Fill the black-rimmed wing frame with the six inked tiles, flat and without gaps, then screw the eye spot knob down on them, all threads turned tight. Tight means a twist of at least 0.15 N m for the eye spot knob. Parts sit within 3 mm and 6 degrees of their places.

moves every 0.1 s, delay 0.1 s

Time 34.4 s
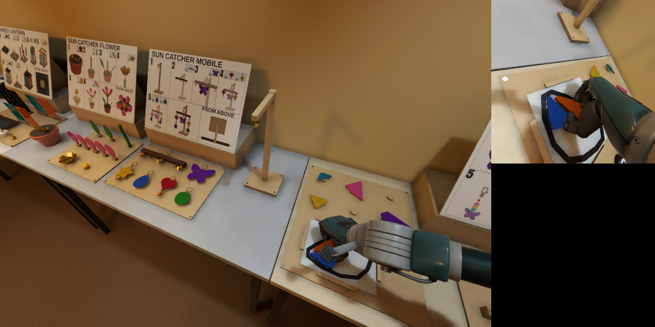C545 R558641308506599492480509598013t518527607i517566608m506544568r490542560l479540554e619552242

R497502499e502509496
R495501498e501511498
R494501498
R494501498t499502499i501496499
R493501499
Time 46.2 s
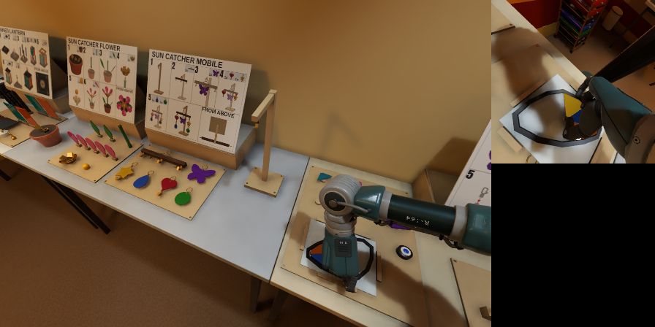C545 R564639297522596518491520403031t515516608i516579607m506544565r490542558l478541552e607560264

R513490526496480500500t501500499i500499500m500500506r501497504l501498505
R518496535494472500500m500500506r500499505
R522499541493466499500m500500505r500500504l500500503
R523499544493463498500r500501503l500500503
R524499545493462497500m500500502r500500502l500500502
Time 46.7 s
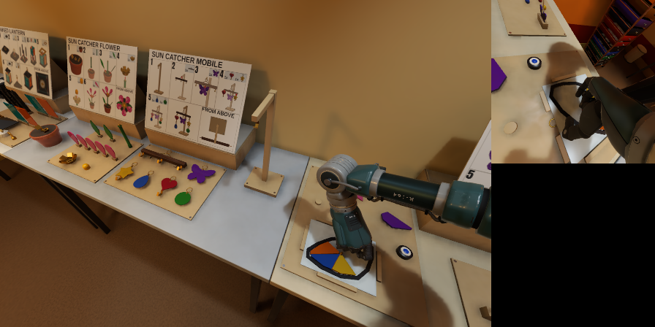C545 R573636314514598517535511407030t516516607i516578607m506543573r490540564l478540557e602557270

R524499546494462496500r500500502e482491517
R524500546495462494500l500500501e482490516
R523500546495462493500
R523501546496462493500
R523502545497462493500
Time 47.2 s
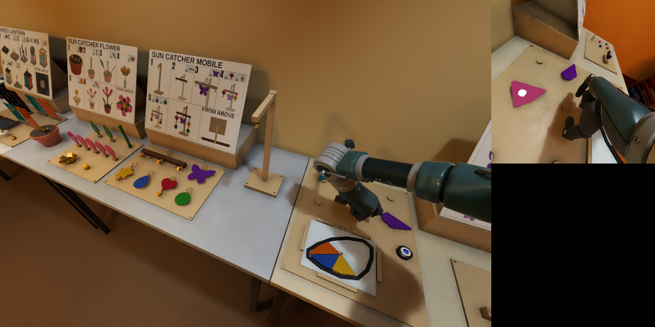C545 R586636338511599513587497451030t516516607i516578607m506543574r490540566l478539559e593553279

R521503540499466493500
R518503534500471493500
R512503525500478495500
R507502516501486497500
R503501507501493499500
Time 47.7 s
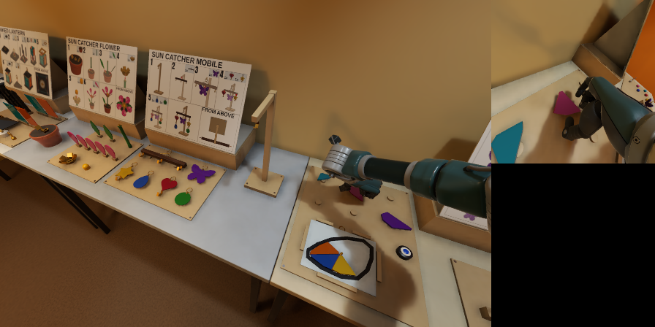C545 R595638356513598516599486500030t516516607i516578607m506543574r490540566l478539559e590553281

hold
hold
hold
hold
R500501500500500499500
R501503500500500498500
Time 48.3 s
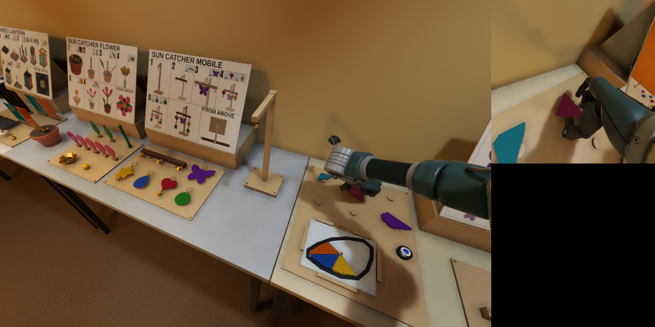C545 R596638357513598517599486504030t516516607i516578607m506543574r490540566l478539559e591553280

R501506500
R500508500
R499508499
R498507499
R499506499
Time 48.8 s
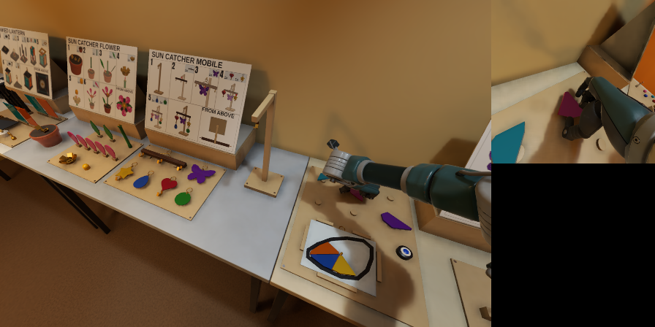C545 R597641357515597517599484504030t516516607i516578607m506543574r490540566l478539559e590555281

R499504500
R499502500
hold
hold
R499501499500501499500t501505500i501495500
hold
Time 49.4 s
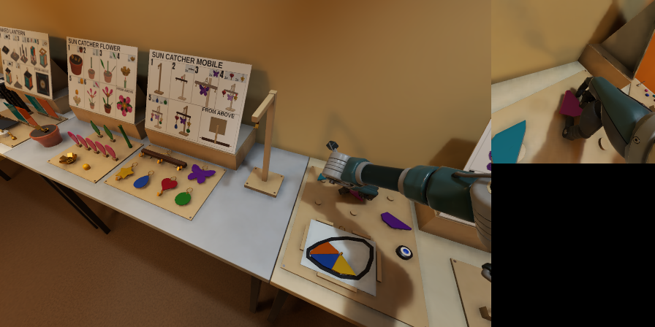C545 R597643358515597517599485504029t516516607i516578607m506543574r490540566l478539559e590557282

Ri501495500
R500501499t500503500i500495500
Rt500499500i500499500
Rt499502499i500497499m500500498r500501498l501500498
R497501498t500503499m500500497r500500497
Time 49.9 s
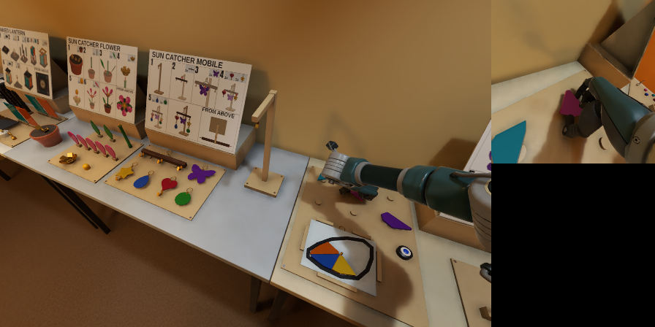C545 R597643358515597517599484503023t517519606i517573608m506543574r490540566l478539559e589557282

R492500496t500504499i501496499m500500497l501500497
R489500495499500501500t500504500m500500497r500500497
R488500495498500503500i501495499m500500497r500500497l500500498
R488500495495500505500t500502500i500497499m500500497r500500497l500500498
R489501495493500507500m500500497r500501498l500501498
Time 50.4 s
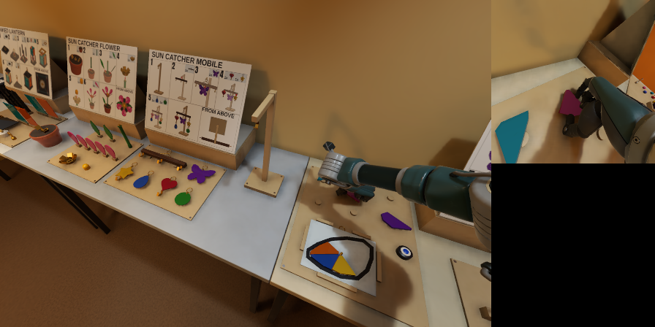C545 R593643356512598515599487503022t517521607i517572607m506544569r490540561l479539556e589556282

R490501496491500508500
R493501497491500508500
R496501498493500507500m500500501
hold
hold
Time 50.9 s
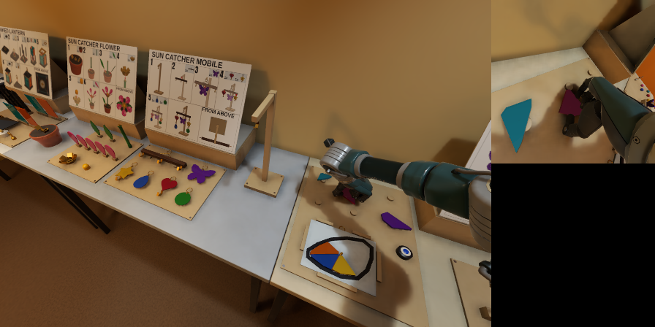C545 R589644354499600501600501504022t517521607i517572607m506544567r490541560l479540554e589557282

hold
Rt500501500i500499500
Rt499500500i500499500
Rt500499500i500501500
Rt500498500i500502500
Rt499497500i500503500
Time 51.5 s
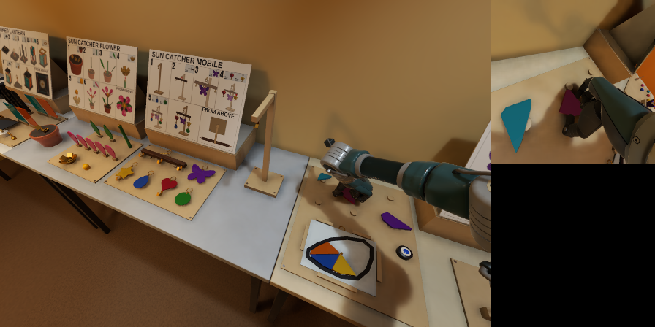C545 R589644354499600501600501504023t517520606i517573607m506544568r490541560l479540554e589557282

Rt499497500
Rt499496501i499504500
Ri499504500
Ri499504500
Ri500502500
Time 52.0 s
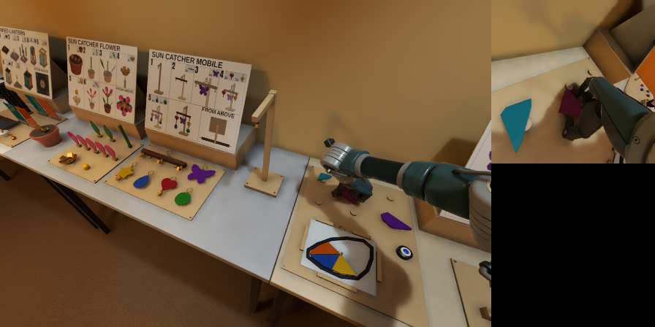C545 R589644354499600501600501504030t516516607i516578607m506544568r490541560l479540554e589557282

Ri500499500
Rt500499500
R499498500
R499495500t501499500
R499493500m500500501r500500501l500500501
R499491499m500500503r500500502l500499502
R499493499t500501500m500500504r500500503l500499504
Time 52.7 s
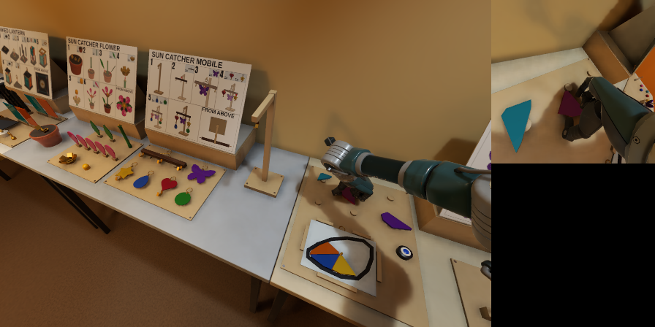C545 R589642354499600501600501504031t516515607i516578607m506544568r490541560l479540554e589556282

R499495499t499501500i500501500m500500504r500501503l500499504
Rm500500503r500500503
Rm500500502
Rr500500502l501500501
Rm500500501r500500502
hold
R498498500t501505499i501494500
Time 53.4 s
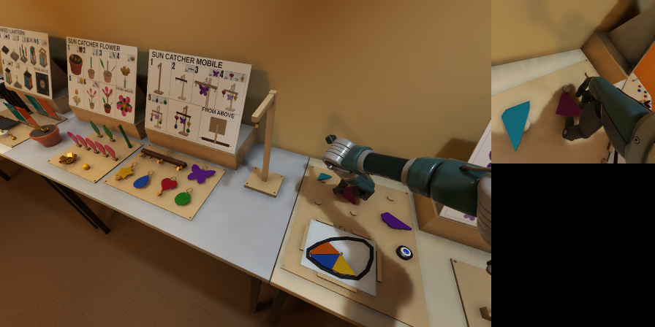C545 R589641354499600501600501504030t516516607i516579607m506543574r490541566l479539559e589555281

R498494500t501510499i501489500
R497491496500498500500t501510499i501488500
R494489490500496500500t501510500i501488501
R489491481500493499500i502489501
R483495471500489499500i501495500
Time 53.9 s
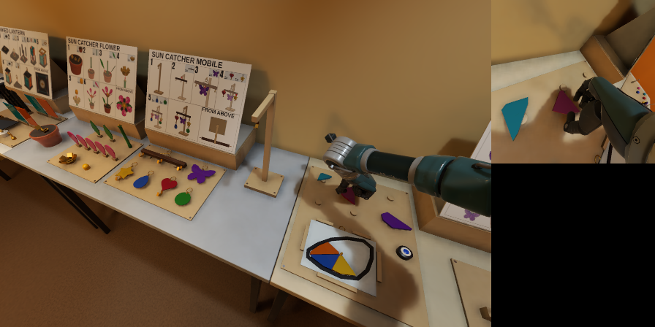C545 R588637351499600501600501508011t517527607i518564608m506543574r490541566l479539559e591552280

R479498464499485500500t500505500i500495500
R476499460499483501500t500506500
R475499458499483500500t500497499i500497499m500500499r500500499
R474499458500483500500t500499498i501495497m500500497r500500497l500500498e513489484
R475500458500483500500t500502500i500499500m500501500r500499500l500499500
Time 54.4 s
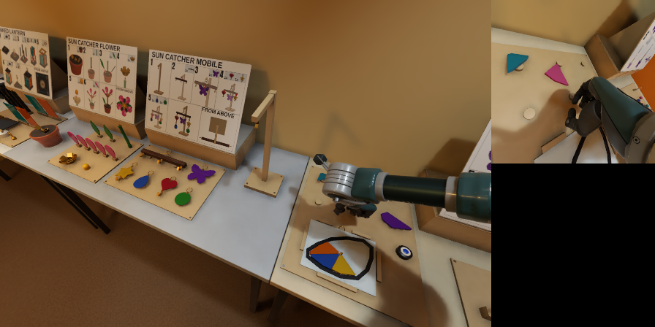C545 R576636332500600500593500536003t517532606i518558608m506543574r490541566l479539559e600546271

R475500457499482500500t500503501m500500501l500500501
R475500457499482500500t500504500l500500501e513504484
R475500457499483500500t500500499i500499499e515510483
R476501460499484501500t501502498i501497498m500500498r500501498l500500498
R478501465500486500500t500499500i500500499m500500501r500501500l501500500
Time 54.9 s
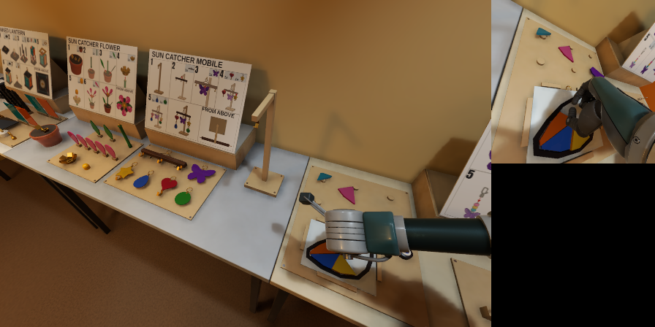C545 R563636309499600499577501563000t517535606i519557608m506543574r490540566l479539559e607544263

R483502473500489500500t500502499i500498499m500500499r500500499l500500499
R488502481499492500500t500503499i500498499m500500497r500500497l500501498
R493501489499495500500l500500497
Rt500500501i500502501m500500502r499500502l500500502
Rt500499502m500500502r500500502l500500502
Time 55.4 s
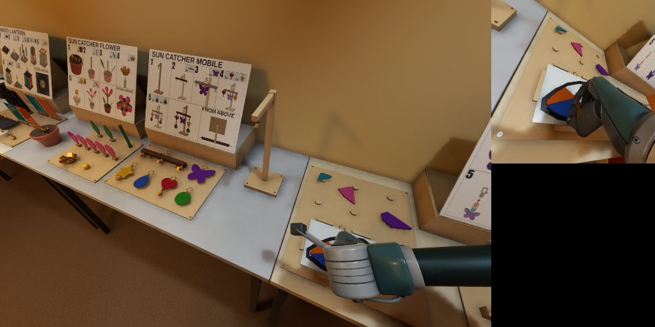C545 R557637298499600499566501575000t518538604i519554606m507543570r491540562l479539557e609546261

Rm500500502r500500502l500500502
Rm500500502r500500501l500500501
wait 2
R499503499
R499506499
R499507499
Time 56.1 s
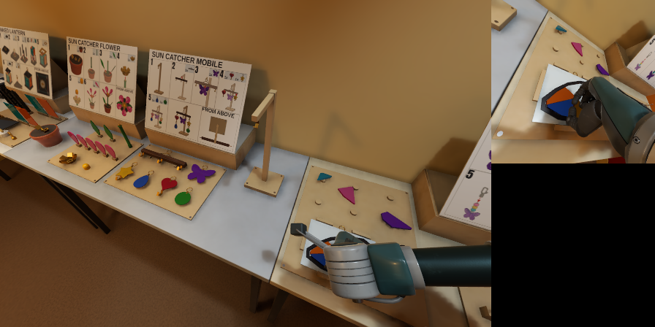C545 R557637298499600499566501575000t518537607i519557607m507543575r490540566l478539560e609546261

R499506500
R499505500
R499505499
R499504499
R500502498
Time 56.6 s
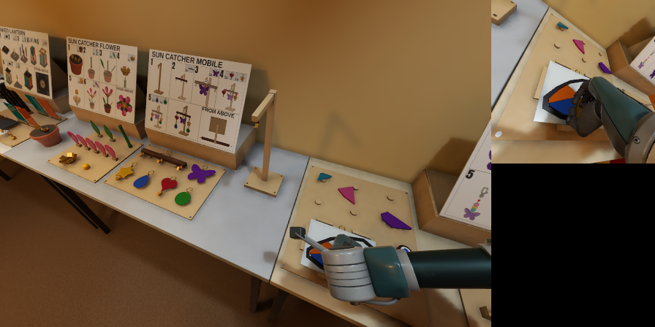C545 R557640298499600499566502575000t518537607i519557607m507543575r490540566l478539560e609549262

R503500496
R506499493e509503487
Re508504489
hold
R498498501e502504497
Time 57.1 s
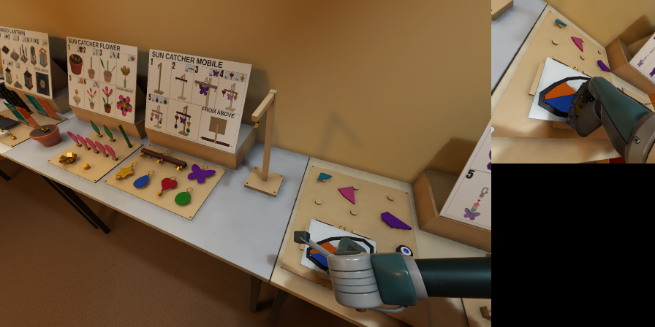C545 R559641296499600499566502575000t518537607i519557607m507543575r490540566l478539560e611550259

R496495502e502504497
R496490502
R497486502
R498486501
R498488500
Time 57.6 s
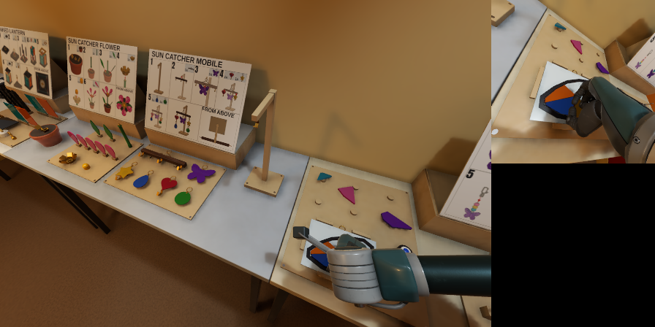C545 R558637297499600499566501575000t518537607i519557607m507543575r490540566l478539560e611549258

R498493500
R498497500
hold
hold
hold
R499496500t500494500i499506500
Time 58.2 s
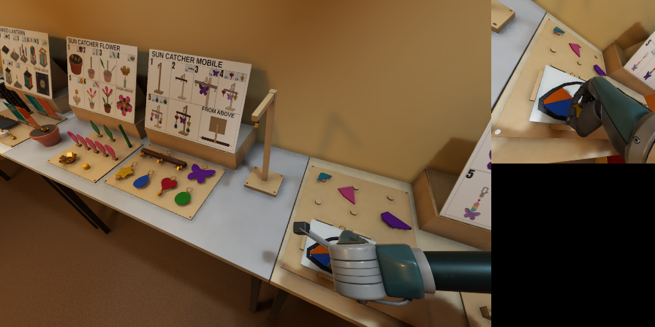C545 R558634298499600499566502575000t518537607i519557607m507543575r490540566l478539560e611547257

R500493501t499489500i498512500
R502491506500503500500t499484500i498516500
R506492512500506500500t498485501i498516500
R512495523500510500500t498489502
R517498532500513500500t498494501
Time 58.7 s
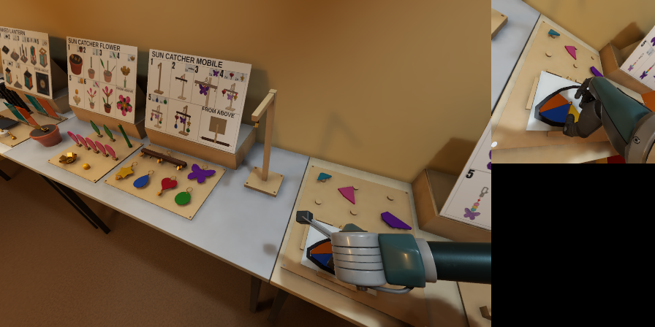C545 R560630302499600499571502571025t516519607i516575608m507543575r490540566l478539560e611545257

R520500538500516500500
R522501541501517500500t500499499
R523505542501518500500t501500499
R523510542500518500500e487507520
R522513542500518500500
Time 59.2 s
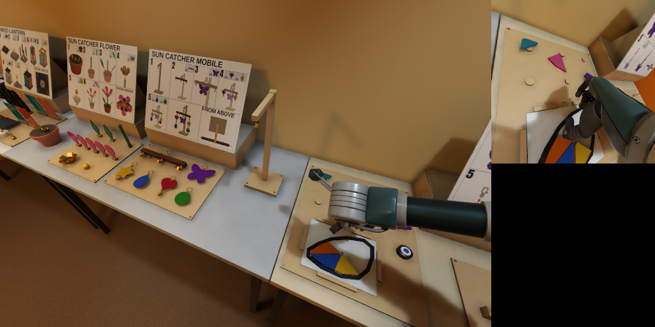C545 R572632323498600499589502546030t516516607i516578608m507543575r490540566l478539560e608547262

R522513542501518499500
R523512542501518499500
R523510541501517500500
R520507537501516500500
R517505531500514499500
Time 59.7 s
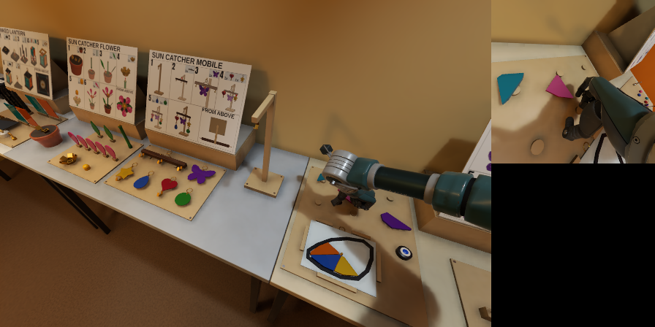C545 R584640345498600500599502515030t516516607i516578608m507543575r490540566l478539560e598555274

R511502523500510499500
R507501515501506499500
R503500506
hold
hold
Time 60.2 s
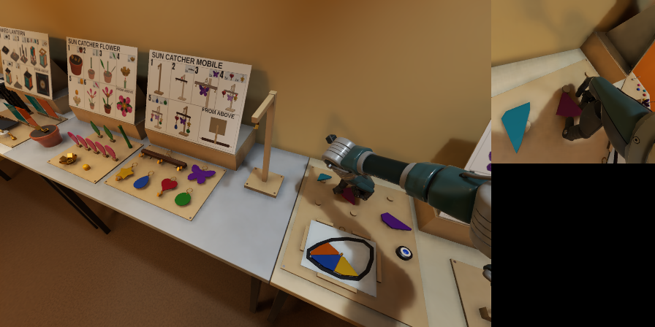C545 R589641354499600500600501502030t516516607i516578608m507543575r490540566l478539560e591559281

R500499500500500500500
hold
R499500499
hold
hold
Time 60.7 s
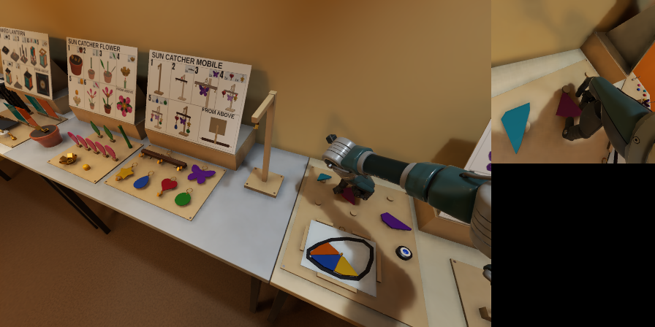C545 R590641354499600500600501502030t516516607i516578608m507543575r490540566l478539560e591559281

R499496500t500502499i500497500
R498492499t501508499i501492500
R495491493500501500500t501512499i501488500
R491493486500502500500t501511500i501488500
R484496476500503500500t501507500
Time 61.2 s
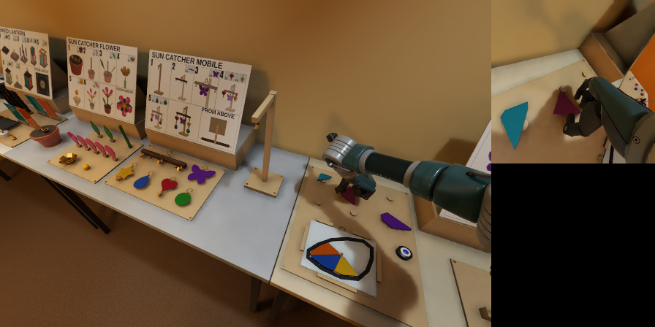C545 R589638352499600500600501501016t517525606i517569608m507543575r490540566l478539560e591558280

R478498468500504500500t501504500i501495500
R475499462500505500500t500503500i500497500
R473499459500505500500t499496500m500500499
R472500458499505500500t500498499i501495498m500500497r500500498l501500498
R472500457499505500500t500502500i500499500m500501500r500500501l501500500
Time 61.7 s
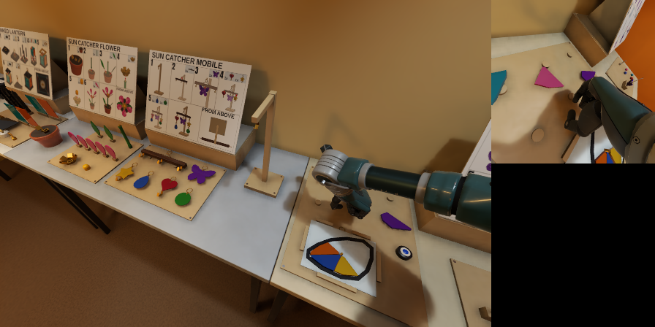C545 R577638334499600501600501493009t517529606i518562608m507543574r490540566l478539560e597555275

R472500457499505500500t501504500r500500501
R472500457499506500500t500504500r500500501l500500501
R472500458499506500500t500500499i500498499m499500500r500500499
R472500459499505500500t500501500i500501500r500501500
R475501462499505500500i500501500r500501500
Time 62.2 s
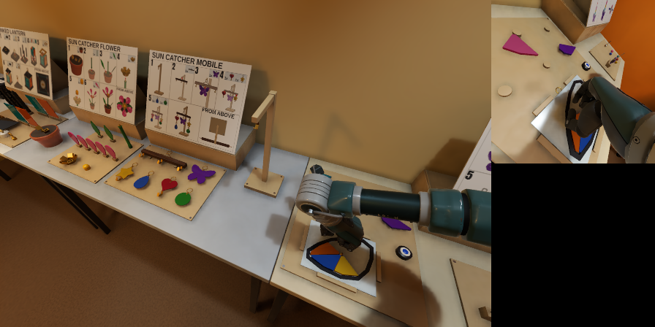C545 R563638312499600501599501484005t517532606i518560607m506544574r490540566l479539560e599557273

R478502467499504500500i500501501r500500501
R484502476499503500500
R490501485500502500500
R495501493
hold
